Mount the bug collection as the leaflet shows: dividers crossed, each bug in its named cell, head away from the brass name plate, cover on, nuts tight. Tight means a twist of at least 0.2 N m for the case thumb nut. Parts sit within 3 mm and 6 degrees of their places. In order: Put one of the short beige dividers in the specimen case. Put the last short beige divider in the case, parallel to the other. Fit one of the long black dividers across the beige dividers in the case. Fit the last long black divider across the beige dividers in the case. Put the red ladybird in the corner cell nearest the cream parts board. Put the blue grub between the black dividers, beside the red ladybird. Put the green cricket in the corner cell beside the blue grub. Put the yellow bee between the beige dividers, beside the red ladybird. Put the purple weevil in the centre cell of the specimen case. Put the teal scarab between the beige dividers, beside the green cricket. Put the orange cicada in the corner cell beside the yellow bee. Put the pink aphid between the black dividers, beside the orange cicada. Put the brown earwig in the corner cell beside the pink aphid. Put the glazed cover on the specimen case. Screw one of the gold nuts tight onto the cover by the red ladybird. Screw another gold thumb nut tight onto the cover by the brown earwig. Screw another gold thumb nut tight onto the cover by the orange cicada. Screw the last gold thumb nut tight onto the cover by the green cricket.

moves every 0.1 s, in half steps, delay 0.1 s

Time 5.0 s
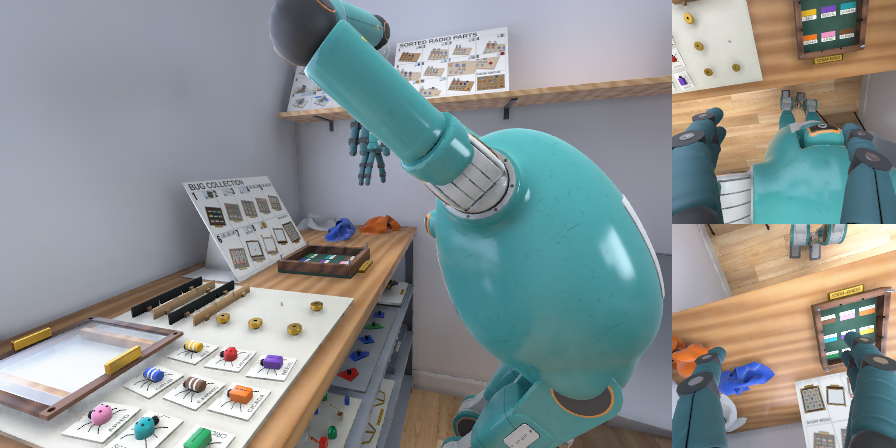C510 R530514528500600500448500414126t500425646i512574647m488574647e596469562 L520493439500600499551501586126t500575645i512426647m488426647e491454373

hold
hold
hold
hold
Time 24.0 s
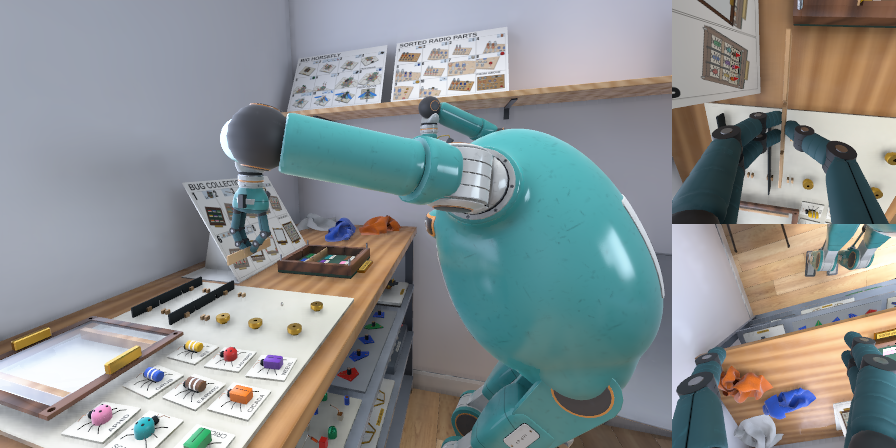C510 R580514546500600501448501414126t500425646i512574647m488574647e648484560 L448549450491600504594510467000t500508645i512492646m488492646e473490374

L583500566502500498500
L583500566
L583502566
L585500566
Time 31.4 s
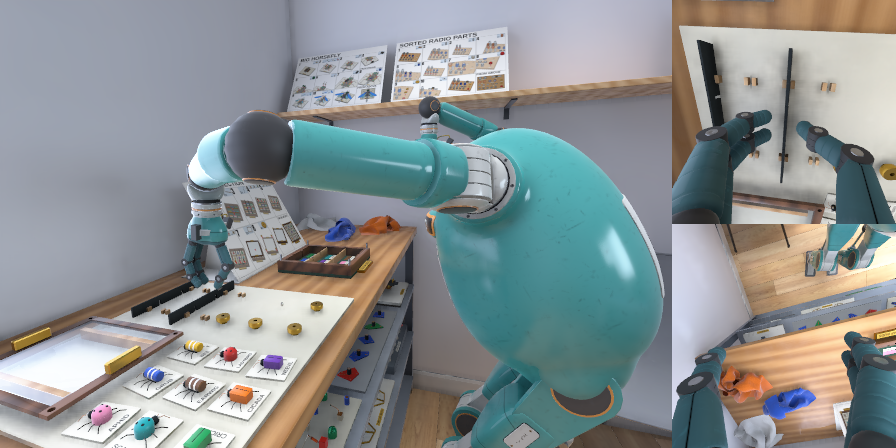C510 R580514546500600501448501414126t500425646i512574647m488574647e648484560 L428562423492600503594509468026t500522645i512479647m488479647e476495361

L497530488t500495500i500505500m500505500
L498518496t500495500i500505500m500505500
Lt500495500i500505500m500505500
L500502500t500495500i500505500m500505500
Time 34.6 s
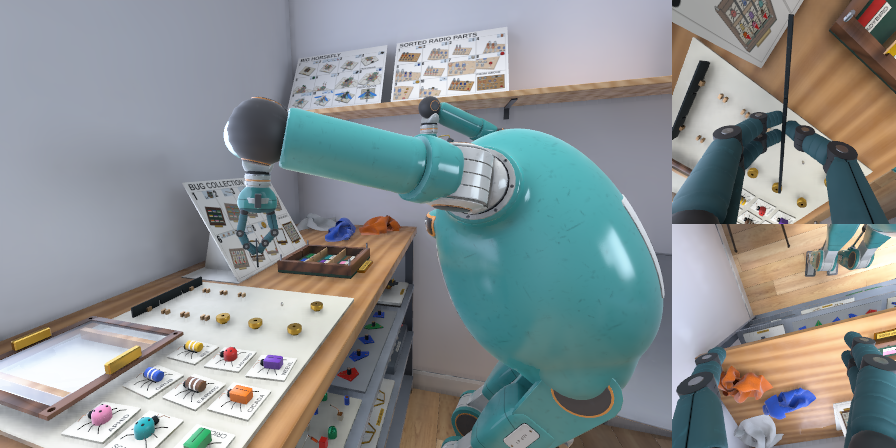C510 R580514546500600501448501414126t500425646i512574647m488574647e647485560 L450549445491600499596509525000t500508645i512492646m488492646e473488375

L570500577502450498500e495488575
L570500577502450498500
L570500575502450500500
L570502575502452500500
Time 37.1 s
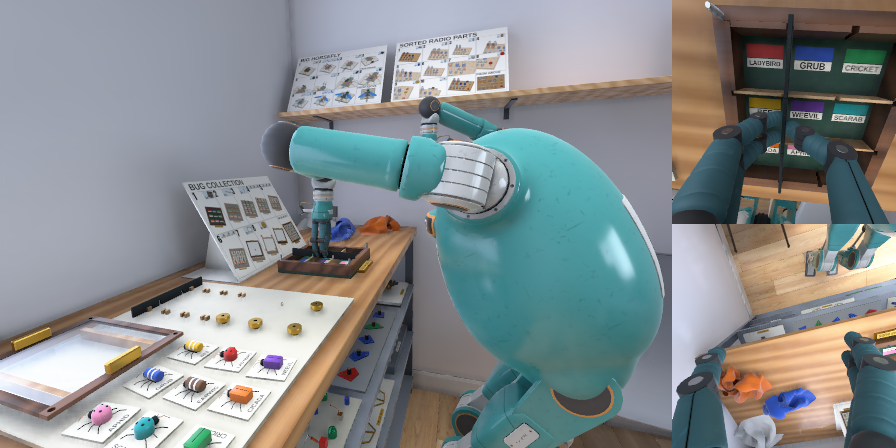C510 R580514546500600501448501414126t500425646i512574647m488574647e648484560 L488562485495600495532507594000t500508645i512492646m488492646e475491417

L498510500
L500510500498500498500
L500510500
L500512500
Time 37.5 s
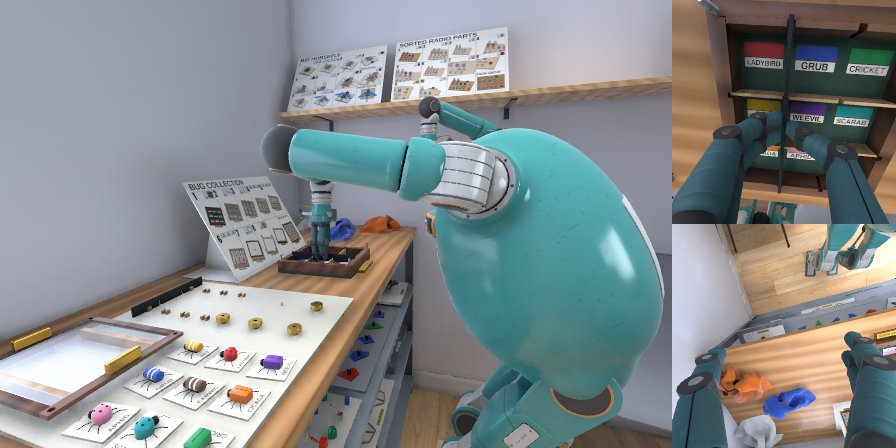C510 R580514546500600501448501414126t500425646i512574647m488574647e648484560 L488565485497600494532507595000t500508645i512492646m488492646e475492417

L498512500
L500510500
L500510500
L500510500
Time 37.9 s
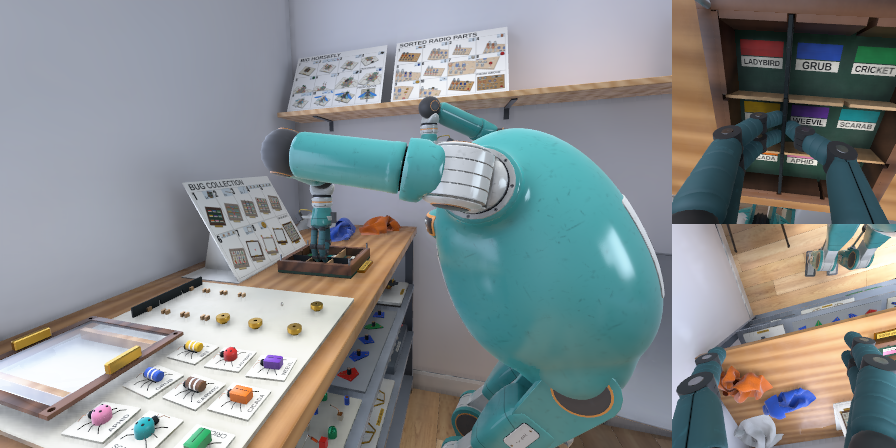C510 R580514546500600501448501414126t500425646i512574647m488574647e648484560 L488567485497600493532507595000t500508645i512492646m488492646e475494417

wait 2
Lt500494497i500505498m500504498
L500502500t500500501i500501500m500501500
L500500500t500502500i500499500m500499500
Lt500503500i500497500m500497500
L500498500t500503500i500496500m500496500
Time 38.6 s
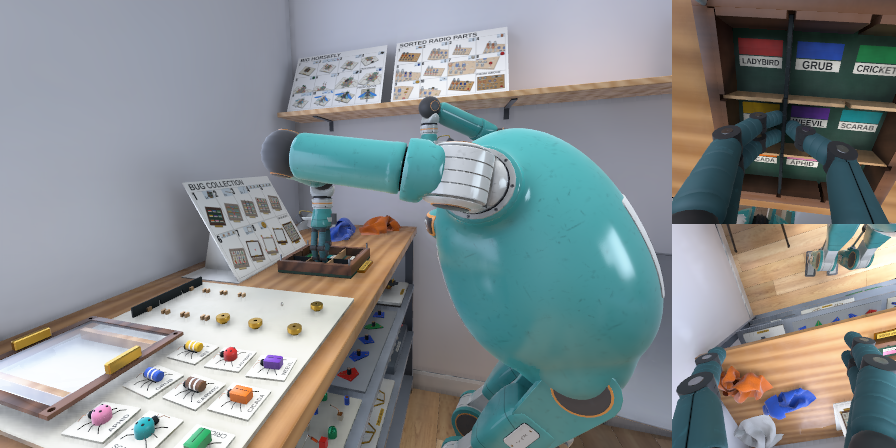C510 R580514546500600501448501414126t500425646i512574647m488574647e648484560 L488568485497600493532507595002t500510646i512491647m488491646e475494418

L500492500t500508500i500492500m500492500
L498474500t500514500i500486500m500486500
L496458498500504500500
L487438491500516500500t500508500
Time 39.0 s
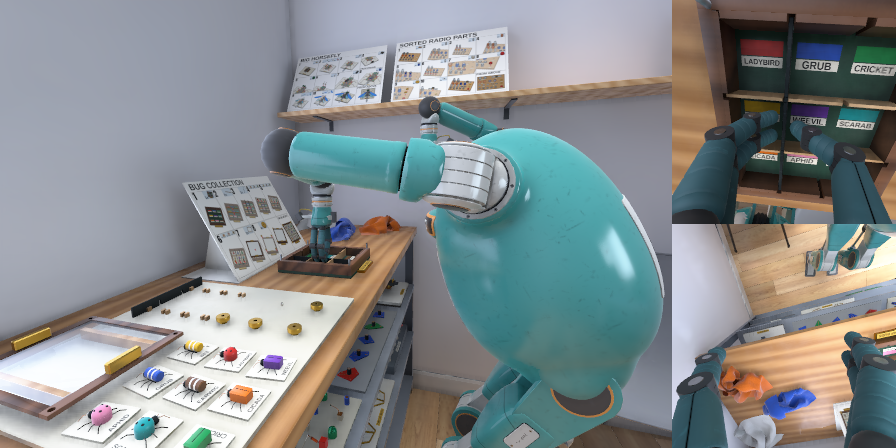C510 R580514546500600501448501414126t500425646i512574647m488574647e648484560 L488566485497600493532507595018t500518645i512483647m488483646e475493417

L474428482500528500500i500496500
L453438471500536500500
L434456458500540500500
L417476450498544500500
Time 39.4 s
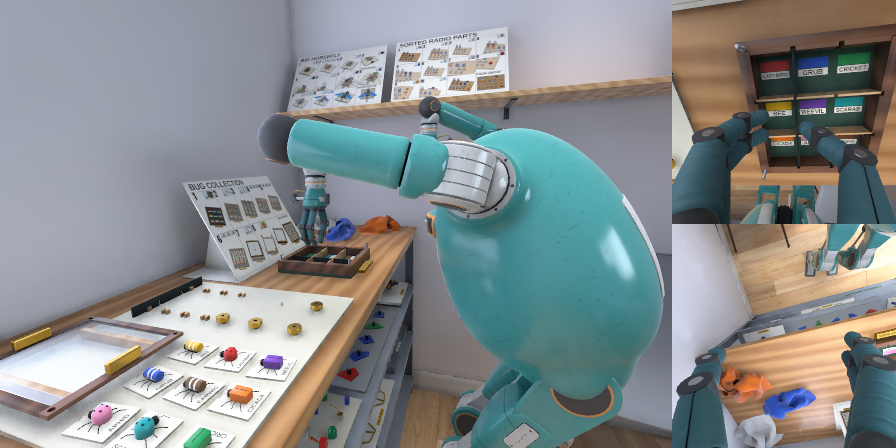C510 R580514546500600501448501414126t500425646i512574647m488574647e648484560 L481552482496600494549507587033t500526645i512475647m488475646e474487411

L406490443498548500500
L404498441500550500500
L404500441500550502500e494502444
L404500441498548502500
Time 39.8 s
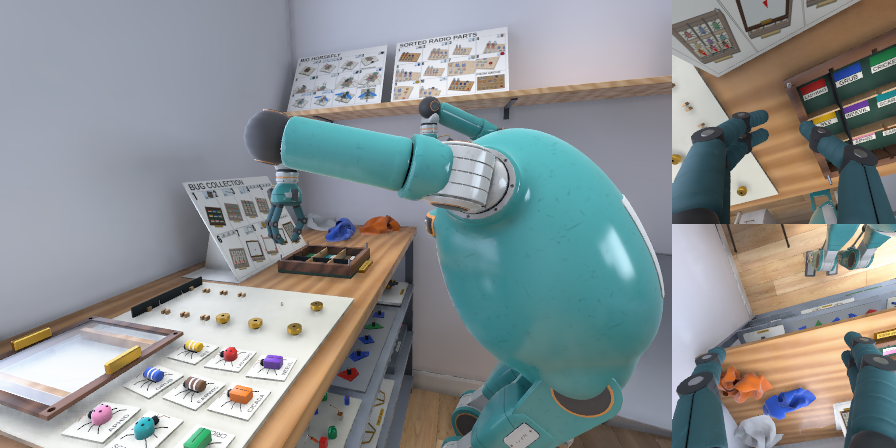C510 R580514546500600501448501414126t500425646i512574647m488574647e648484560 L462549470494600496576507565034t500526645i512475647m488475646e472488398

L404500443500548502500
L404502441500550502500
L404500441500550502500
L404500441498550502500
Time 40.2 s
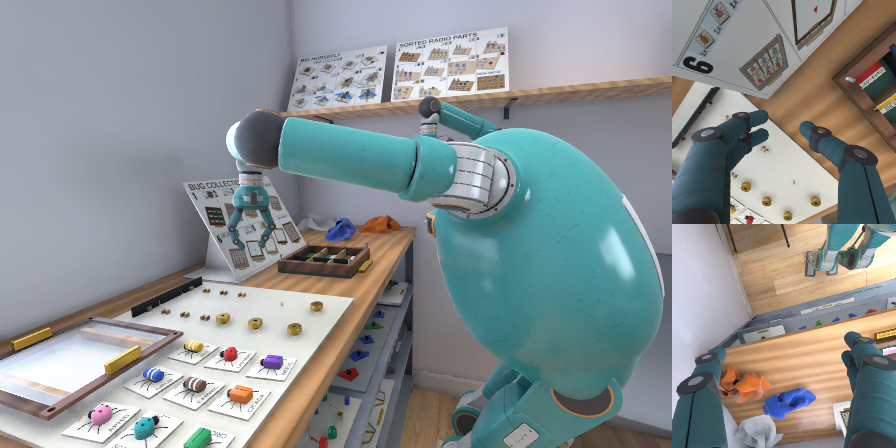C510 R580514546500600501448501414126t500425646i512574647m488574647e648484560 L441549457493600498594508534034t500526645i512475647m488475646e471490388

L402500441498550502500
L404504443500550502500
L408512447500548502500
L425528455498542502500
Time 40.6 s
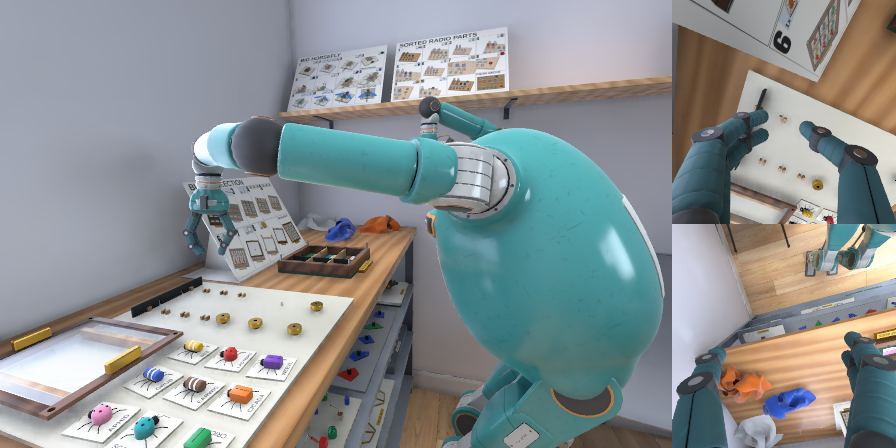C510 R580514546500600501448501414126t500425646i512574647m488574647e648484560 L422549446492600500600508502034t500526645i512475647m488475646e471493385

L444540467498536502500
L468542481500526502500
L485536491500516502500
L496520496500508502500
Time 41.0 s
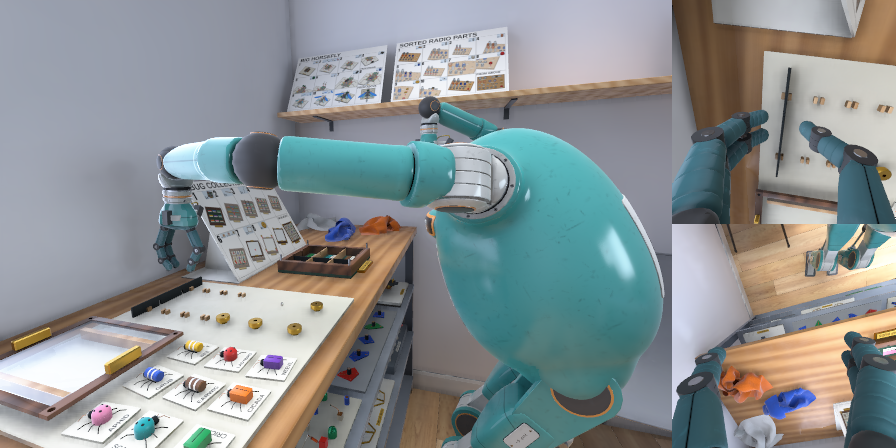C510 R580514546500600501448501414126t500425646i512574647m488574647e648484560 L407556436493600502595508471034t500526645i512475647m488475646e470499388

L500506500
hold
hold
L494508484t500496500i500504500m500503500
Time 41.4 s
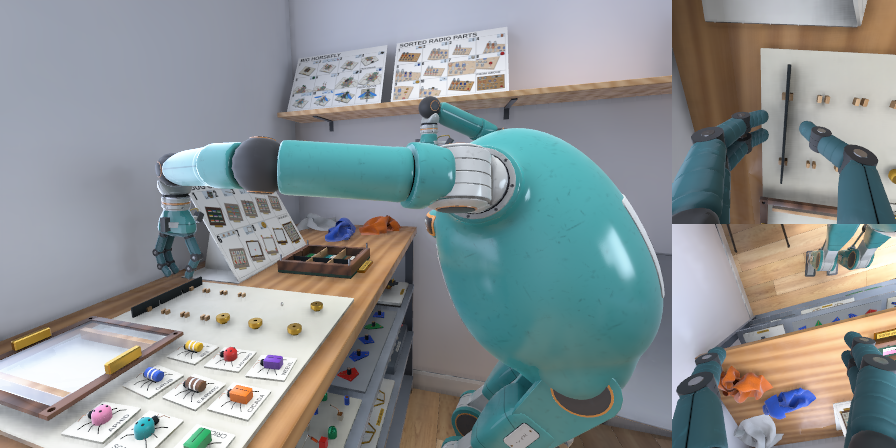C510 R580514546500600501448501414126t500425646i512574647m488574647e648484560 L407559436492600503594509468034t500526645i512475647m488475646e470500388

L489518471500500502500t500495500i500505500m500504500
L489526467t500495500i500505500m500504500
L491530473t500495500i500505500m500504500
L494532482t500495500i500505500m500504500
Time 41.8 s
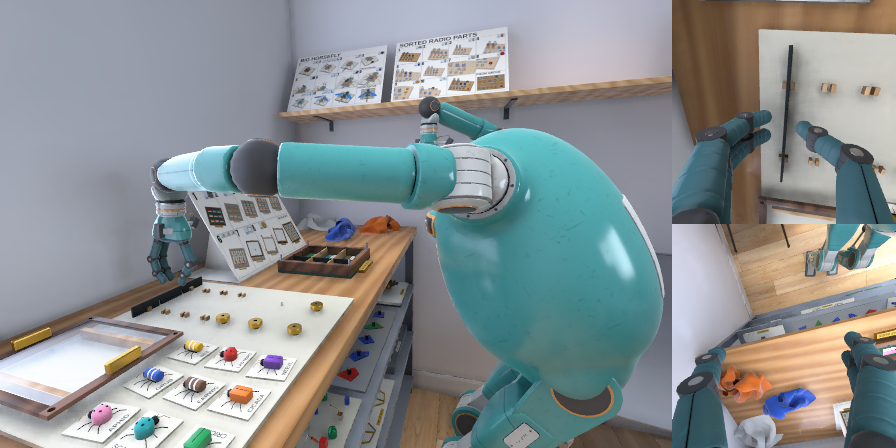C510 R580514546500600501448501414126t500425646i512574647m488574647e648484560 L405562431491600503594509468026t500521645i512479647m488478646e470501385

L495528490500500502500t500495500i500505500m500504500
L498518496t500495500i500505500m500504500
Lt500495500i500505500m500504500
Lt500495500i500505500m500504500
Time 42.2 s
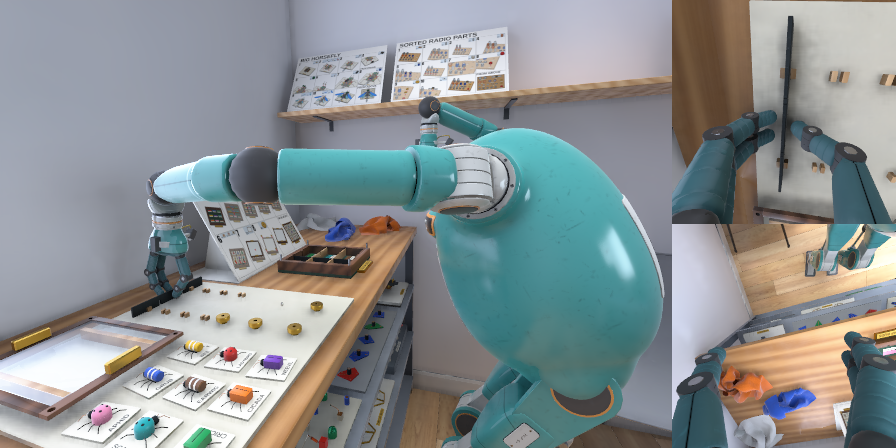C510 R580514546500600501448501414126t500425646i512574647m488574647e648484560 L404568429490599503594510468015t500516645i512485647m488483646e470504383

Lt500495500i500505500m500504500
Lt500495500i500505500m500504500
Lt500495500i500505500m500504500
Lt500499500i500501500m500504500
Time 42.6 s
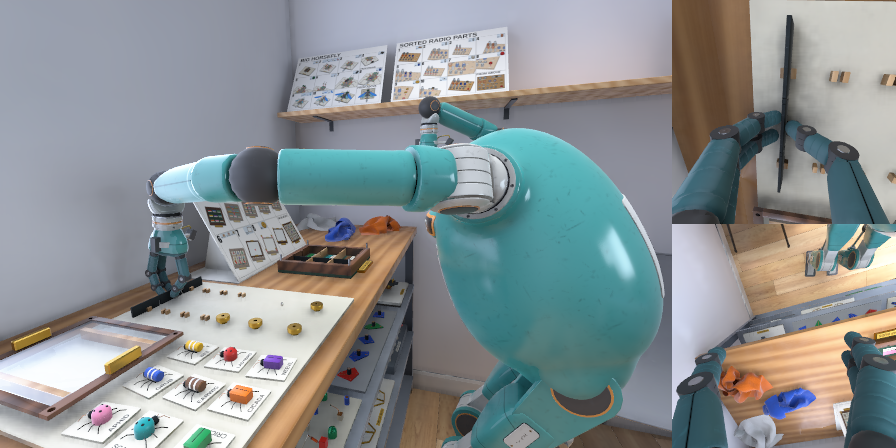C510 R580514546500600501448501414126t500425646i512574647m488574647e648484560 L404568429490599503594510468004t500510646i512490647m488487646e470504383

Lt500501499m500504500
Lt500501499m500505500
L500500500t500495498i500504498m500501499
L500496500t500490496i500507497m500503498
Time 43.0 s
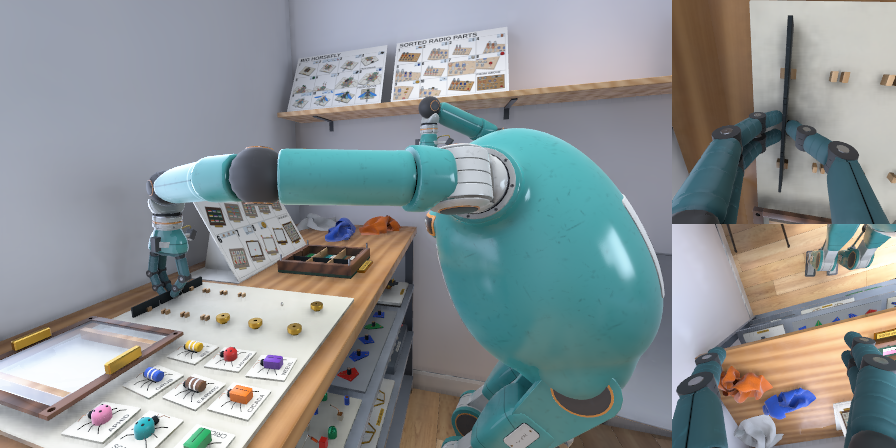C510 R580514546500600501448501414126t500425646i512574647m488574647e648484560 L404568429490599503594510468003t500511646i512491647m488491647e470504383

L500490500t500486494i500510496m500506497
L500480500t500486494i500511496m500509496
L500472500
L500470500i500511495
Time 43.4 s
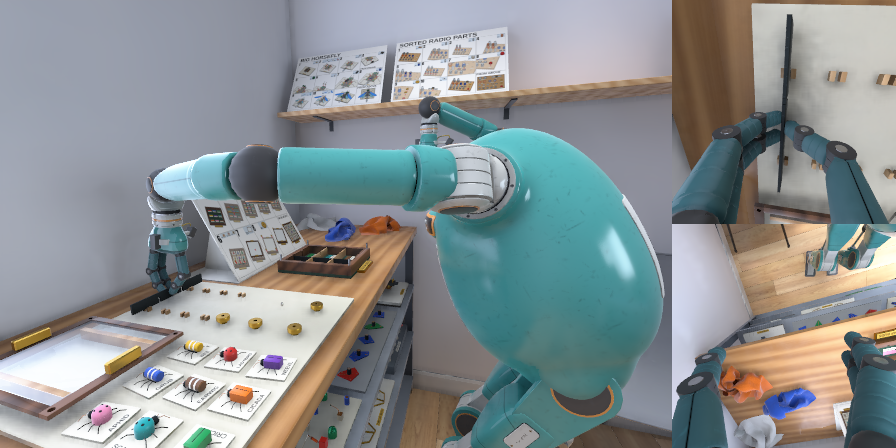C510 R580514546500600501448501414126t500425646i512574647m488574647e648484560 L404566429490599503594510468000t500507645i512492647m488491646e470503383

L500474500t500488494
L500484500
hold
hold
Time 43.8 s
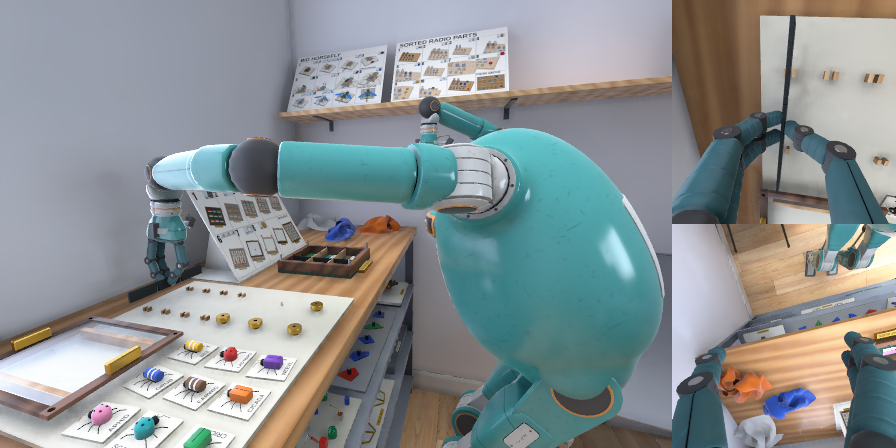C510 R580514546500600501448501414126t500425646i512574647m488574647e648484560 L404561429490599503594510468000t500507645i512492647m488491646e470501383

L502482502
L509462507
L524450520500488500500e504466498
L541452532500474500500
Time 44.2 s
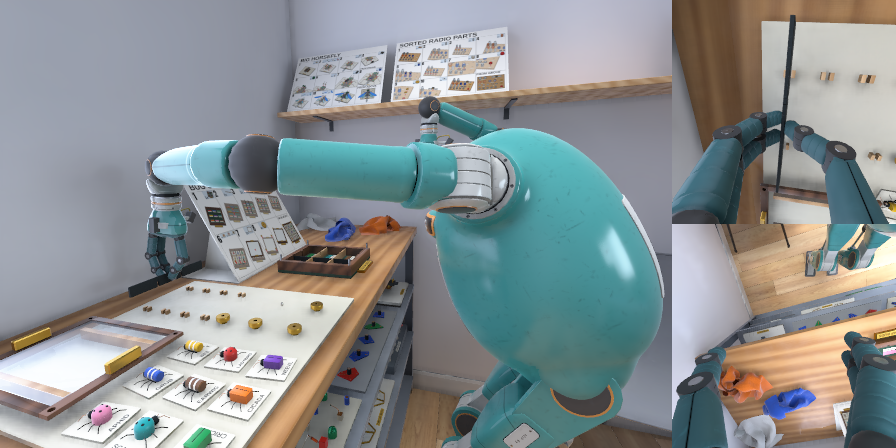C510 R580514546500600501448501414126t500425646i512574647m488574647e648484560 L405557429490599503594510468000t500507645i512492647m488491646e470499383

L561464546500466498500
L572480557500462498500
L577492563502462500500
L579498562502462500500
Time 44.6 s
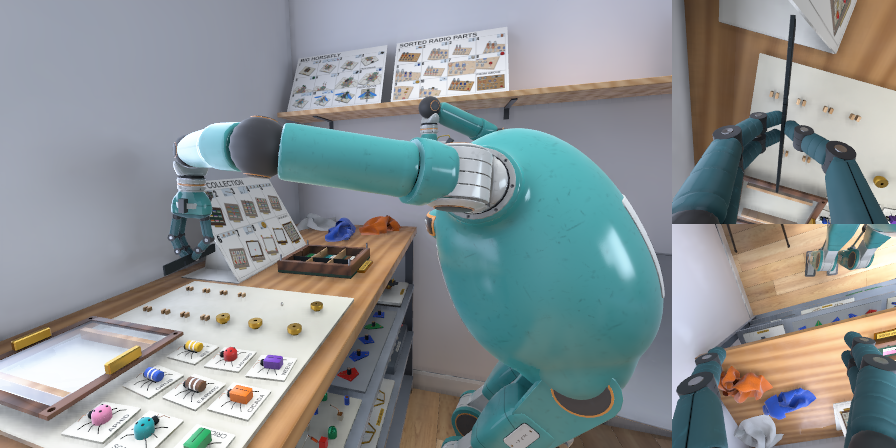C510 R580514546500600501448501414126t500425646i512574647m488574647e648484560 L415549437490599501599510487000t500507645i512492647m488491646e471493382

L581500562502460498500
L579500564502460498500
L579500564500462498500
L579500562500462498500
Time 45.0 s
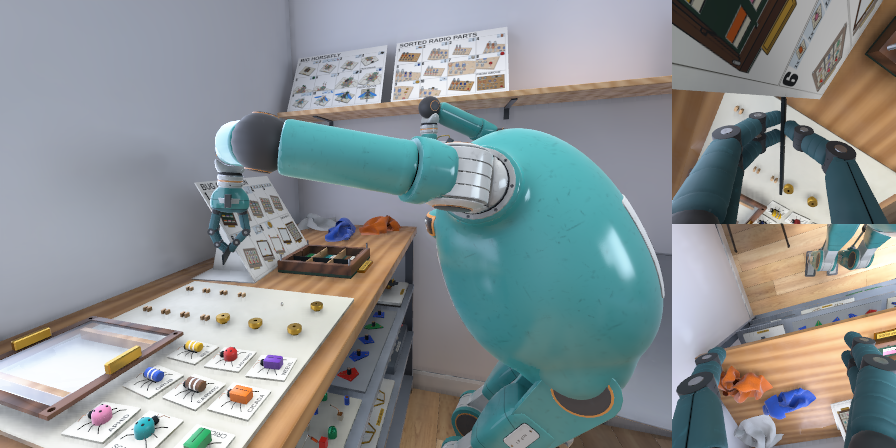C510 R580514546500600501448501414126t500425646i512574647m488574647e647484560 L434549452490599498597511520000t500507645i512491647m488491646e471491386

L579500564502460500500e503486546
L579500564502460500500t500489495i500514494
L581500564500462498500i500517493m500507497
L581500564500462498500
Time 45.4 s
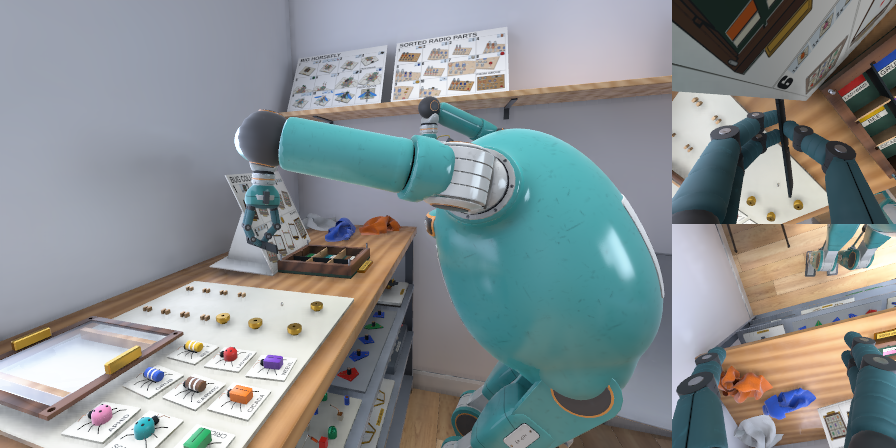C510 R580514546500600501448501414126t500425646i512574647m488574647e647485560 L449549464490599496589511544000t500507645i512489647m488492646e472489396

L581500564502462500500
L579500562502462500500
L579498562500462500500
L579500562500462500500
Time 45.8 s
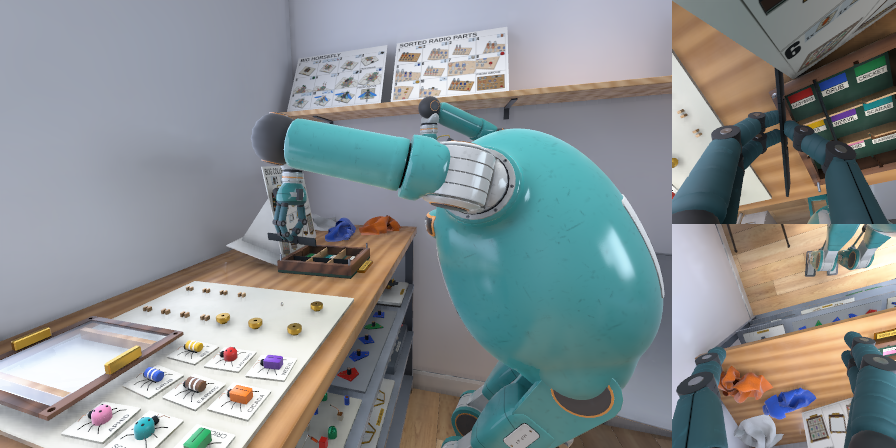C510 R580514546500600501448501414126t500425646i512574647m488574647e647485560 L468549480492599494570510570000t500507645i512490647m488492646e474488409

L577506563500460500500
L574514559500462500500i500512495e529498567
L563528550500464500500e528502561
L548540539502470500500e521514548
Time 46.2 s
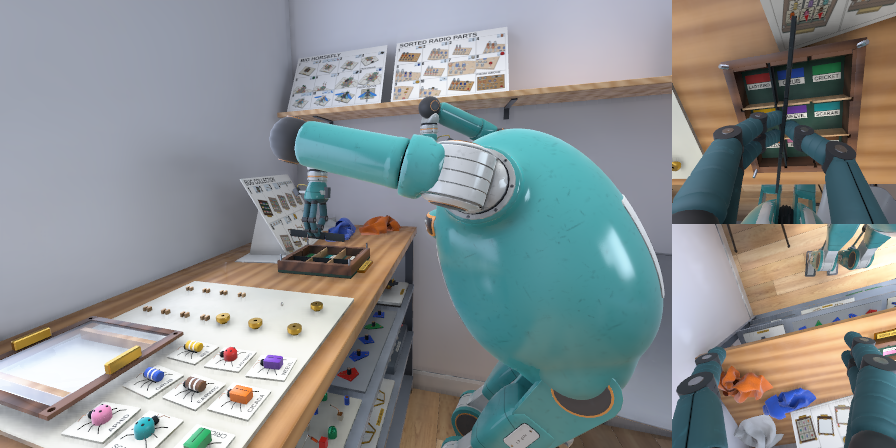C510 R580514546500600501448501414126t500425646i512574647m488574647e647485560 L485550494493599491547511588000t500508645i512492647m488491646e479487425

L526544523502478500500e511520531
L511538509500486500500e503520514
L502522502e498516502
L500506500502498500500e498504500
